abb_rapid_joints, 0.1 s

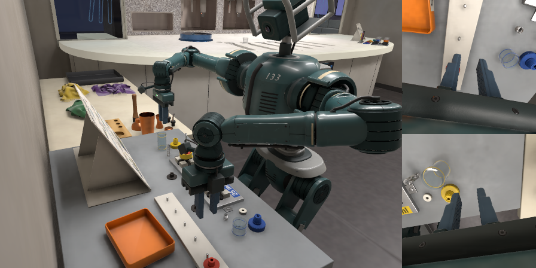R joints 110 81 -109 128 -87 89 -135, 337 -330 110, 0 0 -100, 2 -100 0, 26. L joints 108 53 -112 103 -81 80 -42, 457 259 106, 0 0 -100, -100 -1 0, 26. Torso joints 391. Base. Camera 741 735 548, -44 -80 -41, -88 47 3
T_ROB_R: MoveAbsJ [110.4,81.1,-109.3,128.0,-87.2,88.8,-134.7], vmax, fine, tool0;
T_ROB_R: g_MoveTo 25.9;
T_ROB_L: MoveAbsJ [108.2,53.0,-112.3,103.5,-80.8,80.2,-41.9], vmax, fine, tool0;
T_ROB_L: g_MoveTo 26.4;
Set_torso [391.0];
Set_base [0.0,0.0,0.0];

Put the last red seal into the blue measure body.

T_ROB_R: MoveAbsJ [110.3,80.7,-109.3,127.7,-86.9,89.1,-134.7], vmax, fine, tool0;
T_ROB_L: MoveAbsJ [105.1,56.6,-113.2,97.9,-83.1,78.7,-50.6], vmax, fine, tool0;
Set_base [-0.2,-0.1,0.0];
